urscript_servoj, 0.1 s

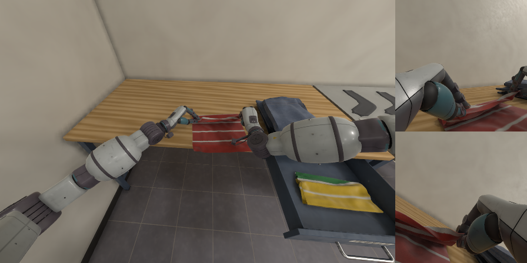R joints -55 134 50 112 -24 -72 126, 838 -193 863, 77 0 -63, 63 1 77, 0, tips 18 53 153, 32 63 155, 7 62 153. L joints 60 43 -42 106 35 -12 47, 797 66 861, 40 -71 -57, -77 8 -63, 0, tips 18 -52 154, 29 -63 155, 5 -64 155. Torso joints 377. Base. Head 5 45. Camera 235 7 1330, 70 6 -71, 9 -100 0
servoj([-0.9669, 2.3404, 0.8781, 1.9539, -0.4145, -1.2551, 2.2024]) # right
rq_move(255) # right
set_thumb([0.018, 0.053, 0.153]) # right
set_index([0.032, 0.063, 0.155]) # right
set_middle([0.007, 0.062, 0.153]) # right
servoj([1.0486, 0.7515, -0.7384, 1.8459, 0.6070, -0.2152, 0.8225]) # left
rq_move(255) # left
set_thumb([0.018, -0.052, 0.154]) # left
set_index([0.029, -0.063, 0.155]) # left
set_middle([0.005, -0.064, 0.155]) # left
set_torso([0.377])
set_base([0.000, 0.000, 0.0000])
set_head([0.0875, 0.7854])

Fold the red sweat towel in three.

servoj([-0.9668, 2.3405, 0.8791, 1.9526, -0.4173, -1.2557, 2.2038]) # right
set_thumb([0.025, 0.083, 0.140]) # right
set_index([0.028, 0.041, 0.145]) # right
set_middle([0.007, 0.055, 0.150]) # right
servoj([1.0759, 0.7705, -0.7702, 1.8404, 0.6302, -0.1966, 0.8166]) # left
set_thumb([0.025, -0.084, 0.140]) # left
set_index([0.029, -0.043, 0.146]) # left
set_middle([0.006, -0.054, 0.150]) # left
set_base([0.000, 0.000, -0.0002])
